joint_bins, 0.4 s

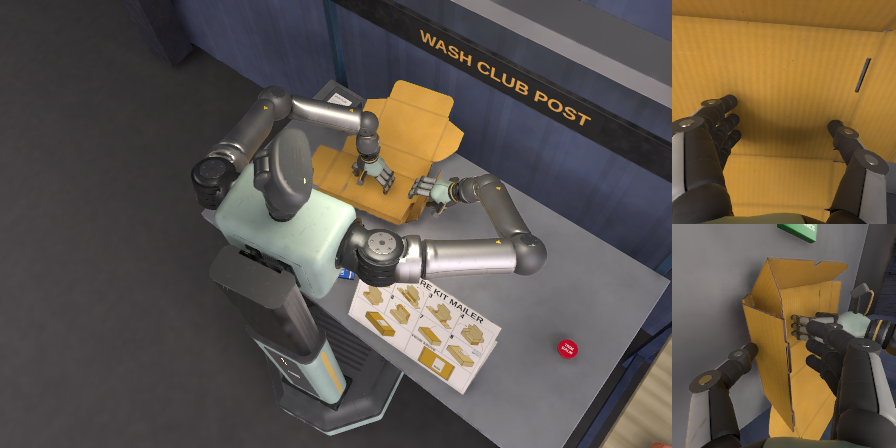R joints 73 62 -101 104 -38 22 41, 463 -167 121, -2 70 -71, -1 71 70, 56, tips 0 -40 145, 23 34 147, 0 33 147, -23 34 147. L joints 76 12 -107 80 -67 -10 68, 503 38 19, 0 -1 -100, 0 100 -1, 104, tips 0 62 145, 23 -60 147, 0 -60 146, -23 -60 146. Torso joints 818. Base. Camera -398 -545 1864, 34 30 -89, 48 -87 -11

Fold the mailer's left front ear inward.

124 162 124 187 127 81 87 67 128 143 125 128 123 126 128 123 126 128 123 126 128 128 128 127 128 129 127 180 128 128 128 128 128 128 128 128 128 128 128 128 128 128 128 128
